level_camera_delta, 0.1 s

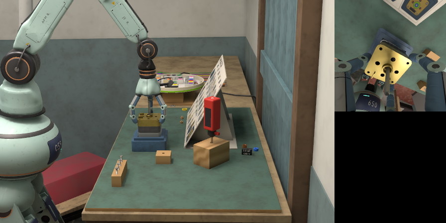R -79 569 1780, 0 100 -2, -6 -2 -100, 93, tips 0 -55 146, 46 29 147, -46 28 147. Base. Camera 693, -1 29 96, 100 2 0

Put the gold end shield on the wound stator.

R499499500500500500508t500495500i504502500m496502500 B500500500
